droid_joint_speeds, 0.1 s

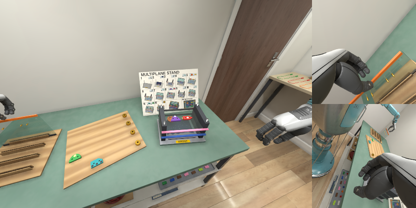R joints 83 82 -68 102 125 -87 -71, 383 -369 232, 0 0 -100, -3 100 0, 26, tips 16 26 125, 24 67 126, 6 68 126. L joints 103 85 -94 65 79 -56 0, 453 720 206, -8 16 -98, -93 -36 2, 19, tips 15 -30 124, 24 -64 125, 7 -64 126. Torso joints 312. Base. Head 4 39. Camera 152 6 558, 77 6 -63, 7 -100 0

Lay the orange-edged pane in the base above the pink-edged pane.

[0.00, 0.00, 0.00, 0.00, 0.00, 0.00, 0.01, 0.72, 0.000, 0.000, 0.000, 0.000, 0.000, 0.000, 0.000, 0.000, 0.000, -0.17, -0.02, -0.07, -0.06, 0.10, 0.23, 0.00, 0.79, 0.000, 0.000, 0.000, 0.000, 0.000, 0.000, 0.000, 0.000, 0.000, 0.000, 0.000, 0.000, 0.00, 0.00, 0.00]
